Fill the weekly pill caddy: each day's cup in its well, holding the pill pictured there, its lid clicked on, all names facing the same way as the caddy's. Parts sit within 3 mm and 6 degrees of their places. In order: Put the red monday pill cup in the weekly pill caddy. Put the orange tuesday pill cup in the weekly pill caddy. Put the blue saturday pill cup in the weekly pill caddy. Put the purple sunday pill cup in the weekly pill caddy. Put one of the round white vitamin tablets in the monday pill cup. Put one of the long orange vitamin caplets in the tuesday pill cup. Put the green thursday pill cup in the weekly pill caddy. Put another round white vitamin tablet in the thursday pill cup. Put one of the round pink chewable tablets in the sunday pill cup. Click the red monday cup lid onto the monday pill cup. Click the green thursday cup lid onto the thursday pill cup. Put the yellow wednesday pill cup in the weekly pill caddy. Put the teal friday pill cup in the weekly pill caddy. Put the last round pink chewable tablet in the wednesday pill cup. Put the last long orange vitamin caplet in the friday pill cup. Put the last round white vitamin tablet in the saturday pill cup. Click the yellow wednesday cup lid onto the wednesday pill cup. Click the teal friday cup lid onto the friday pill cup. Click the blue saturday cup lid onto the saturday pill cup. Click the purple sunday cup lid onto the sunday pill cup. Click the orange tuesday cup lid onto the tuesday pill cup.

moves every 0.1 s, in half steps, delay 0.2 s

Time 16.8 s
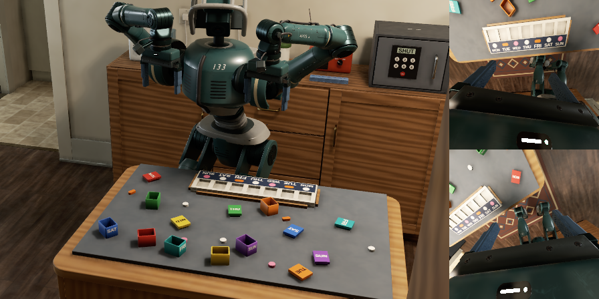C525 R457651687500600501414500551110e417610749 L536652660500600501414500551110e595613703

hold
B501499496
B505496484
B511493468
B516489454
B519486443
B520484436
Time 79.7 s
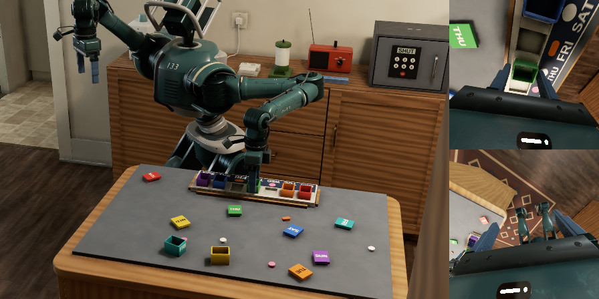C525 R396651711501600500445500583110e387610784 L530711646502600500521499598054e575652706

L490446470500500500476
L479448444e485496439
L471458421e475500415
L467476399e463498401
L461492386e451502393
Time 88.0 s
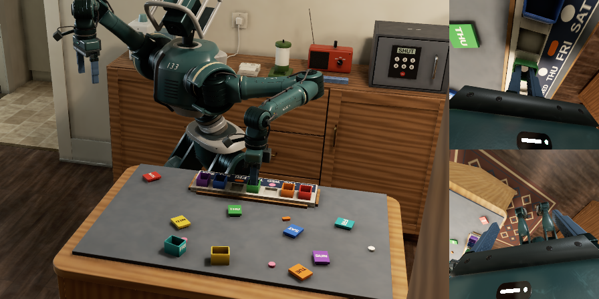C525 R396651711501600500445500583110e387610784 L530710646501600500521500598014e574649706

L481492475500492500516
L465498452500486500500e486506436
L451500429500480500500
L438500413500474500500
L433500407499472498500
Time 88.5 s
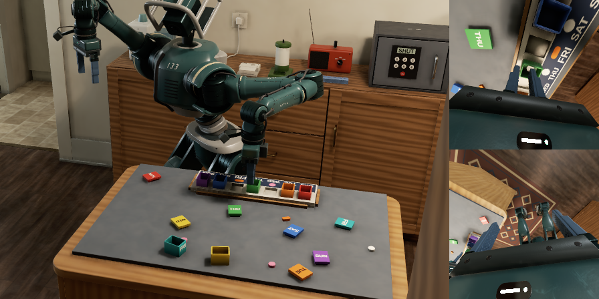C525 R396651711501600500445500583110e387610784 L524706639501600500513500599029e571649693

L429500402499470498500
L429500402500470500500
L429500402498470501500
L428500400498470501500
L431506401497470499500
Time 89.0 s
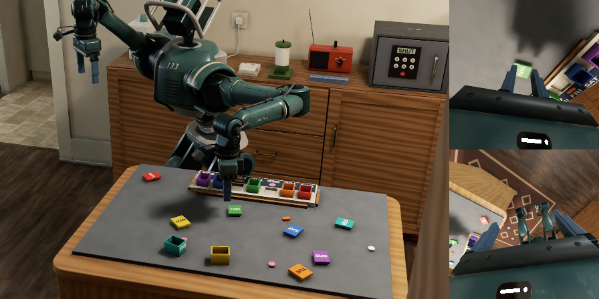C525 R396651711501600500445500583110e387610784 L505706613502600501486499599030e553654665

L431514403497470499500
L436524408500474500500
L445534419500478500500
L461534443497482499500
L476524462496488500500
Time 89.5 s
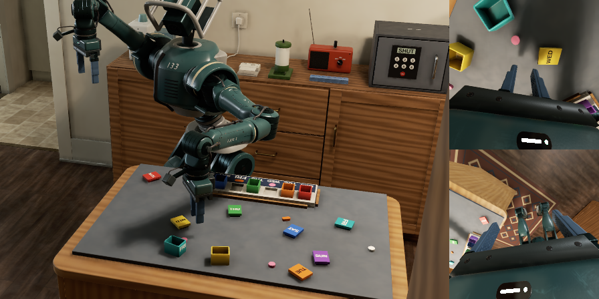C525 R396651711501600500445500583110e387610784 L485711585502600503459498591030e525665646

L492510482
L498504494
L501500497
hold
hold
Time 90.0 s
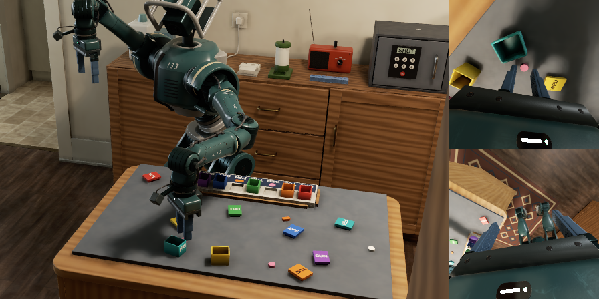C525 R396651711501600500445500583110e387610784 L481715581502600501454500589030e519667645

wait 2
L498508501
L498518501
L498520501
L501516502
hold
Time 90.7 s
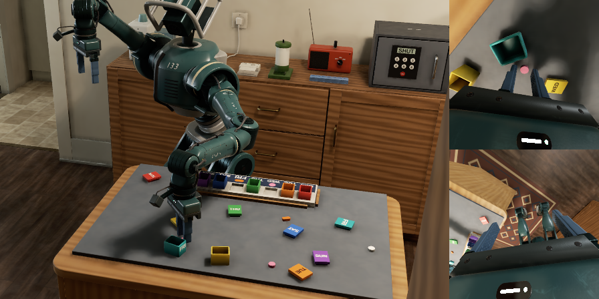C525 R396651711501600500445500583110e387610784 L481718581502600501454500589030e519667645

L500502500
hold
L500500500500500500484
hold
hold
hold
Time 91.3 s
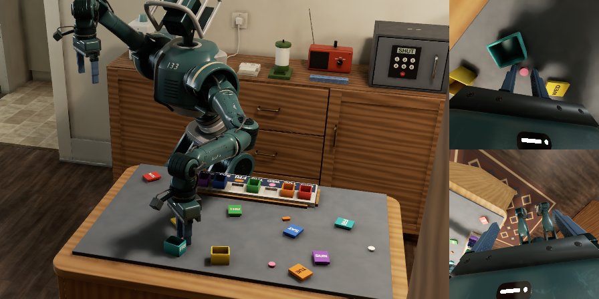C525 R396651711501600500445500583110e387610784 L481719581502600501454500589021e519668645

hold
hold
L500486500
L501470502
L501454513500504500500
L503446529499508498500
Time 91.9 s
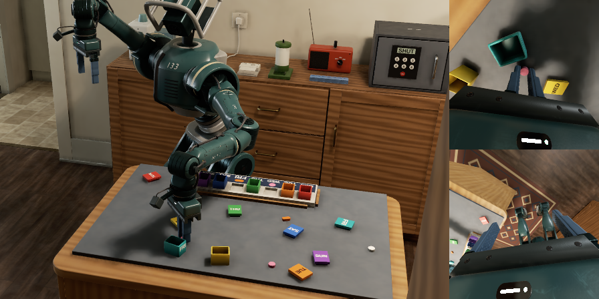C525 R396651711501600500445500583110e387610784 L481715581502600501454500589017e519667645

L507446553500514500500
L510452576502520499500
L511472595502526499500
L513490609502530499500
L515500613503530501500e580472547
